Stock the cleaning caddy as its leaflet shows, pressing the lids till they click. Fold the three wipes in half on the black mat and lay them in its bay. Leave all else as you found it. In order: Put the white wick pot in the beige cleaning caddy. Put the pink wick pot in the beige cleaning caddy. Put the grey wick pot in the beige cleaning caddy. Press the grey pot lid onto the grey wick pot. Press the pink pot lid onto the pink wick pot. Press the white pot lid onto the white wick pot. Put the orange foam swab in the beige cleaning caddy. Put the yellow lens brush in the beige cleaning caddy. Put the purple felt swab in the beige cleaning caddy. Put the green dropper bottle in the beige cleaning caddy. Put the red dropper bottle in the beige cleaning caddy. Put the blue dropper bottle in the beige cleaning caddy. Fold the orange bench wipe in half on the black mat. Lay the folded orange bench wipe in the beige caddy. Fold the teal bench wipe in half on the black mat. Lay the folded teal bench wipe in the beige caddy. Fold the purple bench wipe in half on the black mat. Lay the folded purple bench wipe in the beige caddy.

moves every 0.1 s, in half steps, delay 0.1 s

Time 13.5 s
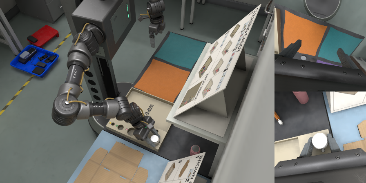C554 R498808396550582473452500412047e411723391 L504767532500600500538500593110e545680574

hold
hold
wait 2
R502488500
R502476500
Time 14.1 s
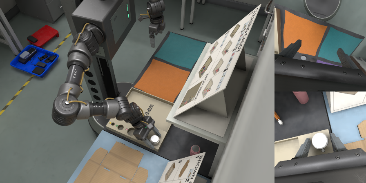C554 R498808396550582473452500412062e411723391 L504767532500600500538500593110e545680574

R502462500
R510454498500500498500
R536458497497502494500
R562476494495504493500
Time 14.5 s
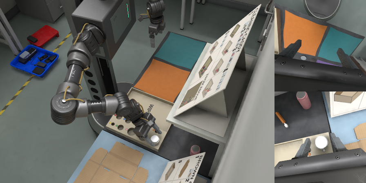C554 R499800395551582473452500412062e409722391 L504767532500600500538500593110e545680574

R584492492495506493500
R590504491494506491500
R590510491494506489500
R586512490494506489503
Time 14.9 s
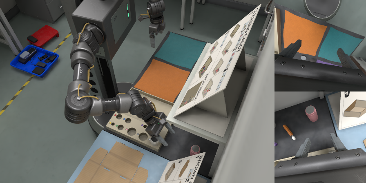C554 R516799394554577468449500414062e424719391 L504767532500600500538500593110e545680574

R582520484495504493500
R577528475497502494500
R569536468
R561538466
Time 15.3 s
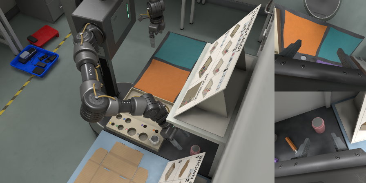C554 R533803390557574464447500415065e439722393 L504767532500600500538500592110e545680574

R549530468
R539520472
R531510480e528504509
R522506486e522500506
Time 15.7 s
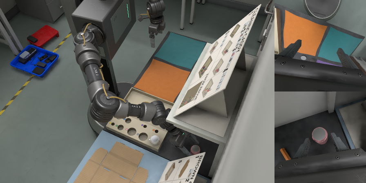C554 R543809384557574464447500415065e448726395 L504767532500600500538500593110e545680574

R511502492
hold
hold
hold
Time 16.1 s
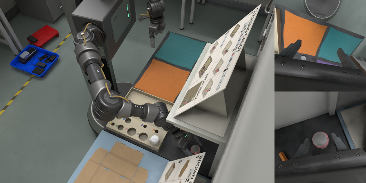C554 R545810382557574464447500415065e451726396 L504767532500600500538500592110e545680574

R500500500500500500496
hold
hold
R500500502500500498496
hold
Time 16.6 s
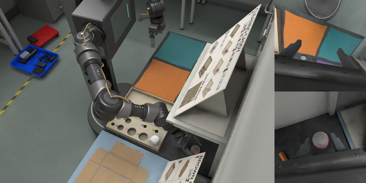C554 R545810382557574464447500415061e451726396 L504767532500600500538500593110e545680574

R498500500500500500496
hold
R500498500498500500496
hold
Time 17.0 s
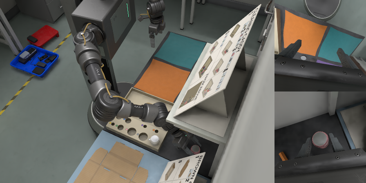C554 R545810382558573464447500415053e451726396 L504767532500600500538500593110e545680574

R500500500500500500496
R500500500
R500500500500500500496
hold
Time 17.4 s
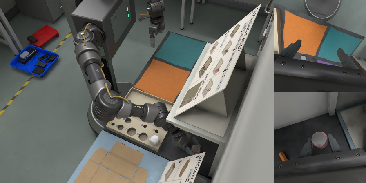C554 R545810382558573464447500415045e451726396 L504767532500600500538500593110e545680574

R500500500500500500496
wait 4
R494490503
R487480509
R478468514
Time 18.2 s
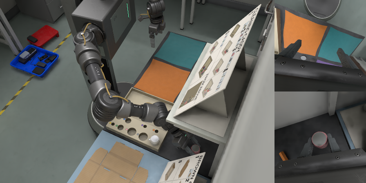C554 R544809383558573464447500415042e451726396 L504767532500600500538500593110e545680574

R466460523
R453454530
R444450535
R439448540
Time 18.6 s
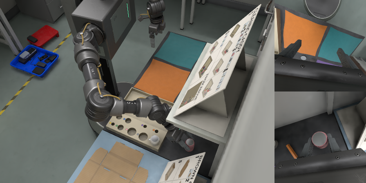C554 R536800388558573464447500415042e444722394 L504767532500600500538500593110e545680574

R435448541500498502500e447468492
R430454540500492502500
R426462539500484500500
R421474536500476500500
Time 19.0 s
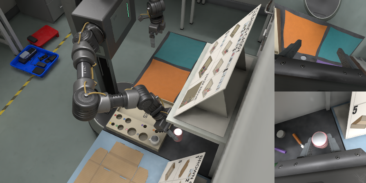C554 R523790396559573466450500413042e432717392 L504767532500600500538500593110e546680574

R419484532500470500500
R420490528500464500500
R423496525502462500500
R427498524502462500500
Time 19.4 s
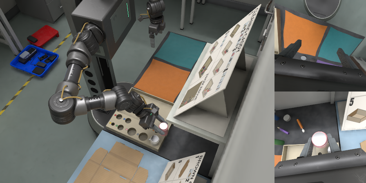C554 R506787402565573479470500405042e409720391 L504767532500600500538500592110e546680573

R425500525500462500500
R419504524500464500500
R415508525500464500500e397538544
R413514523500466500500e404542549
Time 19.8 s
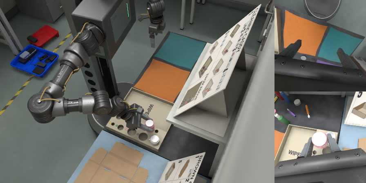C554 R490788407568573497496500400042e385727397 L504767532500600500538500593110e546680574

R415518523500468500500
R420524520500472502500
R434526517500478502500
R459532510500486500500
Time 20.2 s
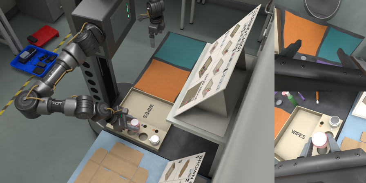C554 R473792411567573512517500401042e366735407 L504767532500600500538500593110e546680573

R481536506
R494534501500498500500
R498526500e504508499
R500514500
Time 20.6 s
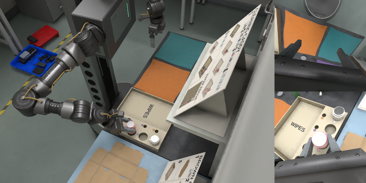C554 R469798412567573515522500402042e362736410 L504767532500600500538500593110e546680573

hold
R500500500
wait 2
R500506500
R500510502
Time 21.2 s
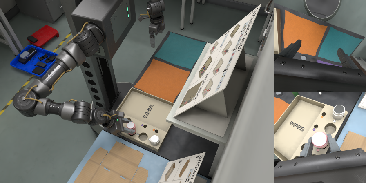C554 R469800412567573515522500402042e362737410 L504767532500600500538500593110e546680573

R500512502
R500510502
R500512500
R500514500
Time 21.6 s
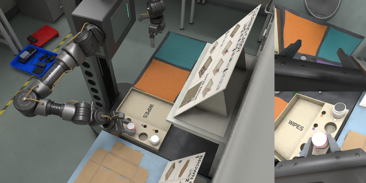C554 R469802412567573515522500402042e363737410 L504767532500600500538500593110e546680573

R500516500
R498518500
R500518500
R500516500
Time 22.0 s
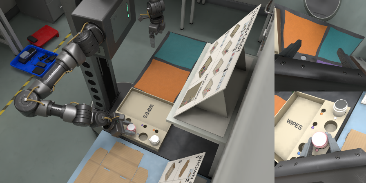C554 R469805412567573515522500402042e363737409 L504767532500600500538500593110e546680573

R500508500
hold
hold
R500498502500500500520
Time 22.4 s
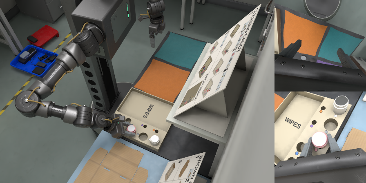C554 R469808412567573515522500402042e364736409 L504767532500600500538500593110e546680573

hold
R500500500
hold
hold
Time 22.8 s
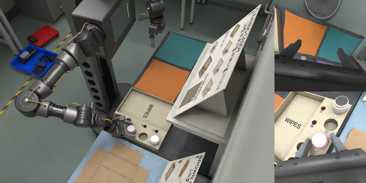C554 R469808412567573515522500402062e364736409 L504767532500600500538500593110e546680573

hold
R500488502
R502474502
R504458501e498500502
R509444502
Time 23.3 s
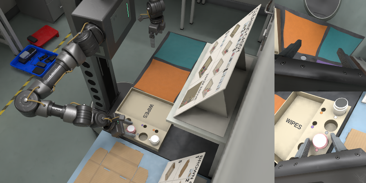C554 R469805412567573515522500402062e364736409 L504767532500600500538500593110e546680573

R523434512500498502500
R539434523499498506500
R559452533498496509500
R573474543498496509500
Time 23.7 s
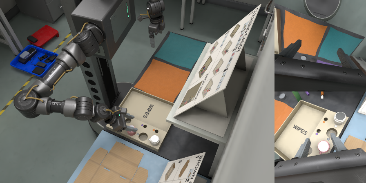C554 R473793415565574515522500403062e367734407 L504767532500600500538500593110e546680574

R579484548498496511500
R579488550498496511500
R579486550496496511500
R579488550496496511500e634448468
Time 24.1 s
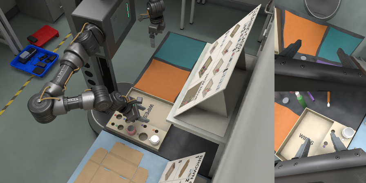C554 R489788424559579515525500403062e389726396 L504767532500600500538500593110e546680573

R577488550498496511500
R577488552498496509500
R572490557498496509500
R571492560498498509500
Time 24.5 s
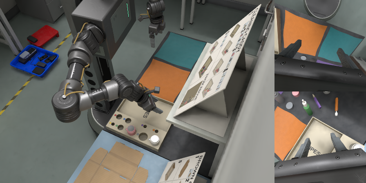C554 R505786434553583515528500404062e417716391 L504767532500600500538500593110e545680573

R569494562497498507500
R568496566499496506500
R564496569499496504500e613468537
R561498572499498504500
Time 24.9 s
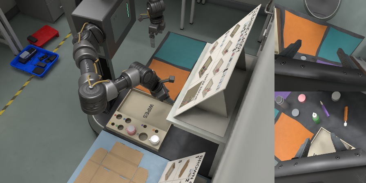C554 R519785447548586515530500405062e443709395 L504767532500600500538500593110e545680573

R557500573499498504500
R556504577
R552506578498498502500
R550504580498498500503e590486564
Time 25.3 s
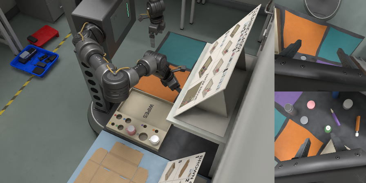C554 R531785462545588515531500405062e465704405 L504767532500600500538500593110e546680573

R550504580
R548506580500498502500
R549508582
R546508581
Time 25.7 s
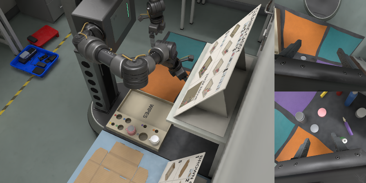C554 R542786479544589515533500405065e482703419 L504767532500600500538500593110e546680573

R548508580500498500500
R547508576e558504576
R541514565e548506568
R535518552
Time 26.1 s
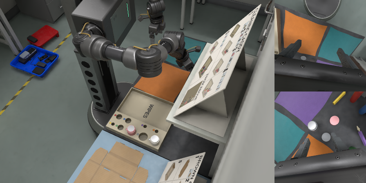C554 R552788495543589516534500406065e496704434 L504767532500600500538500593110e546680573

R525518536500500500500
R517512523
R508506511
hold
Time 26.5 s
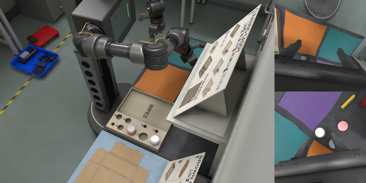C554 R557792503542589515533500406065e501706443 L504767532500600500538500593110e546680573

hold
hold
R500508502
R505518503
R507530505
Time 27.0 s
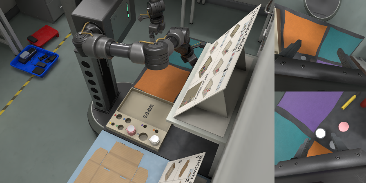C554 R558792504543589515533500406065e502707443 L504767532500600500538500593110e546680573

R511538504500500500497
R513550506
R518554507
R518550507
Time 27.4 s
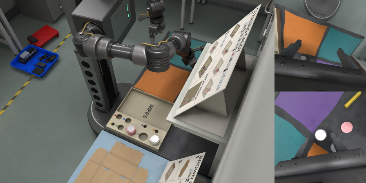C554 R560800505542589515534500406062e504713445 L504767532500600500538500593110e546680573

R518540507
R513530504
R509522502
hold
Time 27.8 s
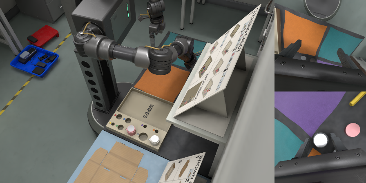C554 R563809506542589515534500406062e506720447 L504767532500600500538500593110e546680573

hold
hold
R500500500500500500496
hold
